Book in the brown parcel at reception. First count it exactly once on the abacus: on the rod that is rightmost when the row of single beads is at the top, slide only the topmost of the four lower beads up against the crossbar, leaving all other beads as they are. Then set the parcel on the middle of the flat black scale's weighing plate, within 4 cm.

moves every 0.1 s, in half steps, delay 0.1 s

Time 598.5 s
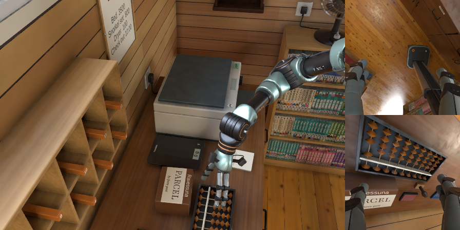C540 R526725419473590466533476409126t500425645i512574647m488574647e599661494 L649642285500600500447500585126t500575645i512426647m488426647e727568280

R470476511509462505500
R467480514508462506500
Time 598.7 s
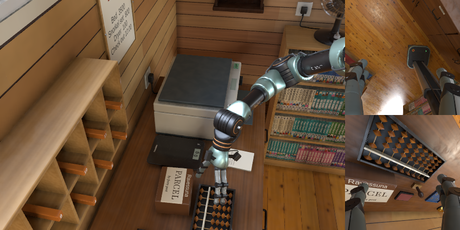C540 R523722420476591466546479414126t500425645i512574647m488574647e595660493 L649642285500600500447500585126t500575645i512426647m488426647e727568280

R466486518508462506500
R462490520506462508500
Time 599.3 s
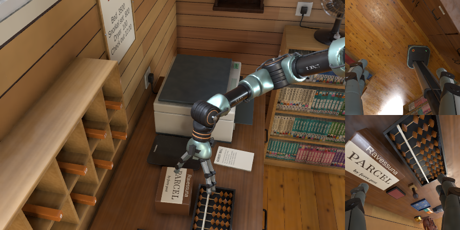C540 R510721427484592463579489440126t500425645i512574647m488574647e588660489 L649642285500600500447500585126t500575645i512426647m488426647e727568280

R464514530504464508500
R464518533501462508500
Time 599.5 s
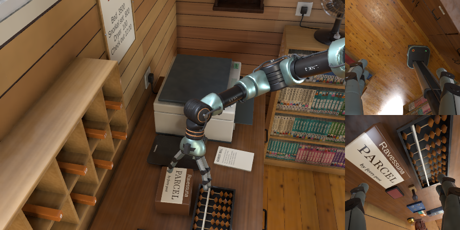C540 R506723431487592462587492451126t500425645i512574647m488574647e585661486 L649642285500600500447500585126t500575645i512426647m488426647e727568280

R466522534501462508500
R469526534502464510500
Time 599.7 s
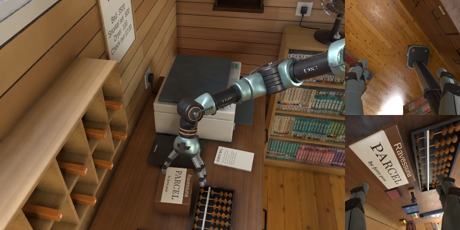C540 R501726435491591460594495467126t500425645i512574647m488574647e583662483 L649642285500600500447500585126t500575645i512426647m488426647e727568280

R474528533502464510500
R482524527502470507500
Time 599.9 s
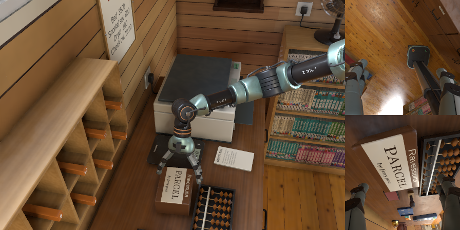C540 R499729438493591460597498477126t500425645i512574647m488574647e580663479 L649642285500600500447500585126t500575645i512426647m488426647e727568280

R489518519500480506500
R495510512500488503500
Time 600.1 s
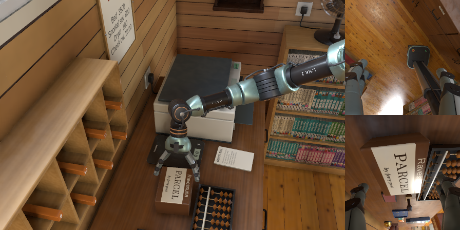C540 R497731440494591459599500486126t500425645i512574647m488574647e578663476 L649642285500600500447500585126t500575645i512426647m488426647e727568280

hold
hold
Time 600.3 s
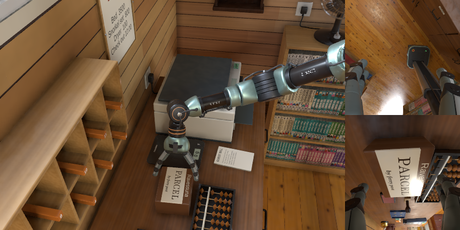C540 R497731440495591459599500487126t500425645i512574647m488574647e578663476 L649642285500600500447500585126t500575645i512426647m488426647e727568280

hold
Rt500499499i500502499m500502499
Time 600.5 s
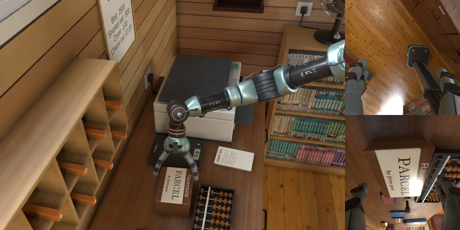C540 R497731440495591459599500487126t500425645i512574647m488574647e578663476 L649642285500600500447500585126t500575645i512426647m488426647e727568280

Rt500491495i500509495m500509495
Rt500482488i500519489m500519489
Rt500477483i500525484m500525484
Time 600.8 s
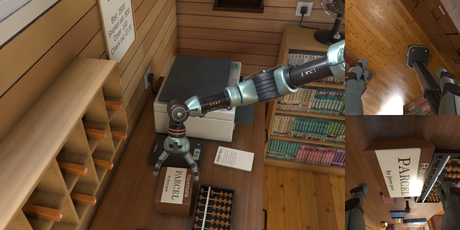C540 R497731440495591460599500487126t500420643i512578644m488578644e578663476 L649642285500600500447500585126t500575645i512426647m488426647e727568280

Rt500481485i500521486m500521486
hold
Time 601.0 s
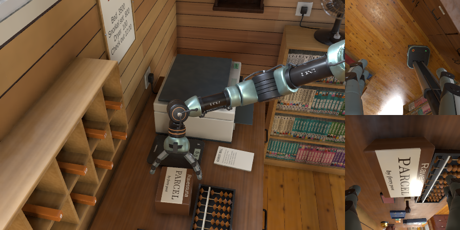C540 R497731440495591460599500487126t500403630i512597633m488597633e578663476 L649642285500600500447500585126t500575645i512426647m488426647e727568280

Rt500495495
hold
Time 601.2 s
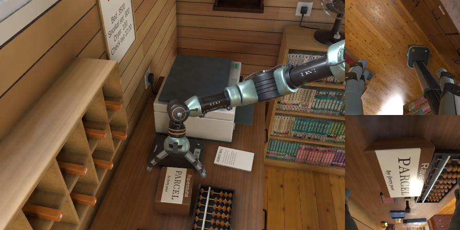C540 R497731440495591460599500487126t500399627i512601630m488601630e578663476 L649642285500600500447500585126t500575645i512426647m488426647e727568280

hold
R498520493t500508507i500491505m500491505
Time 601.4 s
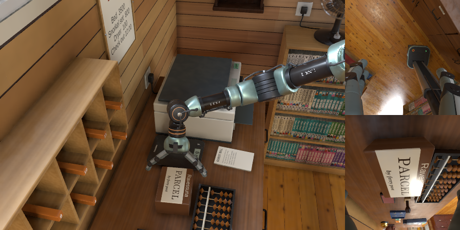C540 R497731440495591460599500487126t500398626i512602629m488602629e578663476 L649642285500600500447500585126t500575645i512426647m488426647e727568280

R494540485t500512510i500487508m500487508
R494546479t500512510i500488507m500488507
